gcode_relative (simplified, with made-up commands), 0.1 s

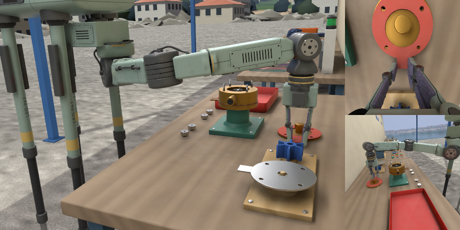R 850 -74 22, 0 0 -100, 100 0 0, 25. Base. Camera 901 -967 350, -41 86 -29, 91 42 -5

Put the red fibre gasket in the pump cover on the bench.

G91 G1 X0.0 Y0.0 Z0.0 A0.0 B0.0 C0.0 S65.0
